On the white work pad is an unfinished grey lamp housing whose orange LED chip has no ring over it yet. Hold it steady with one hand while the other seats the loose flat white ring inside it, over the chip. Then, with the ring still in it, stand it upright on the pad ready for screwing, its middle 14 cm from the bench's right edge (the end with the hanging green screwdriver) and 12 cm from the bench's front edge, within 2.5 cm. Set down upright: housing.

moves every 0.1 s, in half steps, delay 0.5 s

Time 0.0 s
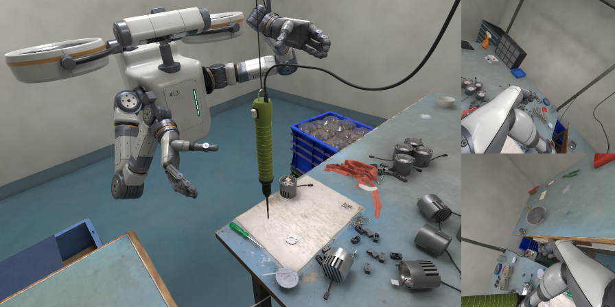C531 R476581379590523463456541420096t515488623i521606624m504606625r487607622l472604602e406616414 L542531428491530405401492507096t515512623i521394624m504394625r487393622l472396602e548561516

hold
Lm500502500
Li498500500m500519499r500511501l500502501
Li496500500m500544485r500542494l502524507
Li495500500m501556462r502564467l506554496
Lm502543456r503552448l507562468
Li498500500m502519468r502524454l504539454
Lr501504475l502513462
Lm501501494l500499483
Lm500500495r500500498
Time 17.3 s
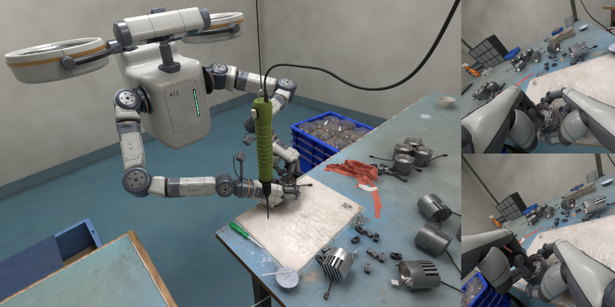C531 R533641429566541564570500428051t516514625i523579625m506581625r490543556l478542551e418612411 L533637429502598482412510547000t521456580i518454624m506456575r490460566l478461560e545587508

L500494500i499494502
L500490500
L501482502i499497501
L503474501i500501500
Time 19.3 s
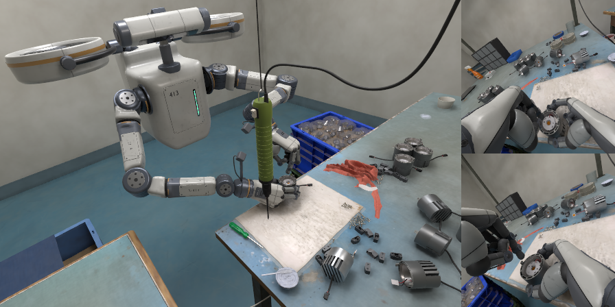C531 R533641429566541564570500428051t515514624i523579625m506581625r490543556l478542551e418612411 L533627429502598483412510547000t521456580i517452624m506456575r490460566l478461560e546583508

L503516501e500500500
L500514500
L500512500
L498512501
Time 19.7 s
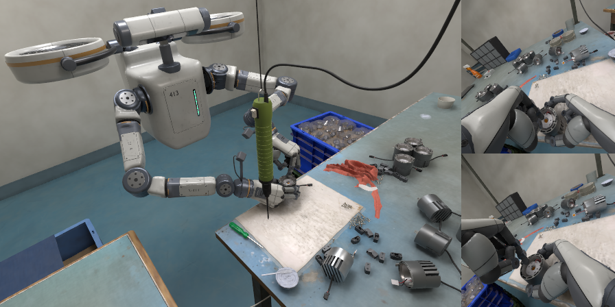C531 R533641429566541564570500428051t515514624i523579625m506581625r490543556l478542551e418612411 L533632429502598483412510547000t521456580i517452624m506456575r490460566l478461560e546585508

L498510501
L499508498
L499510498i499497501
hold
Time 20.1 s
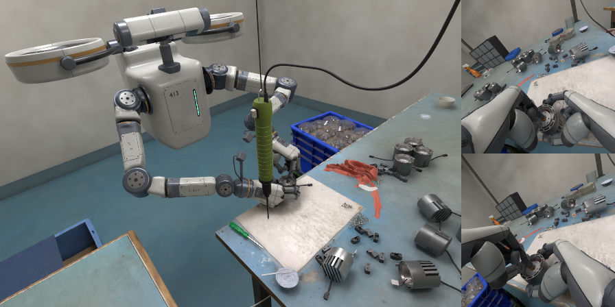C531 R533641429566541564570500428051t515514624i523579625m506581625r490543556l478542551e418612411 L533635429502598483412510547000t521456580i517452624m506456575r490460566l478461560e546586508

Li499497501
hold
hold
hold
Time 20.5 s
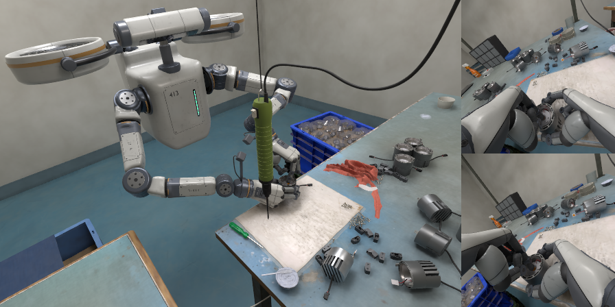C531 R533641429566541564570500428051t515514624i523579625m506581625r490543556l478542551e418612411 L533636429502598482412511546000t521456580i517452624m506456575r490460566l478461560e545587508

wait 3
L498506501i500498501
L498504501
L498502501i500499500
L500498500i500501499
L500490500i500502499
L500480500i500499500
L500470500i500500501
L500464500i500499501
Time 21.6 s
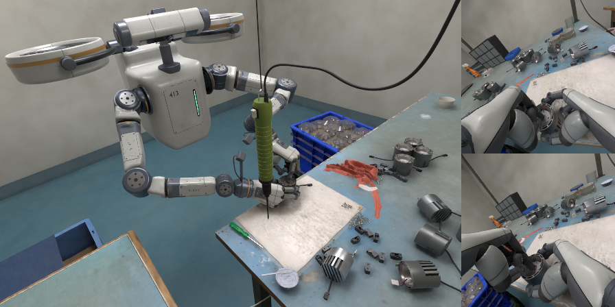C531 R533641429566541564570500428051t515514624i523579625m506581625r490543556l478542551e418612411 L533636429502598482412511546000t521456580i517452624m506456575r490460566l478461560e545587508

L501466502
L500470500
L500484500
hold
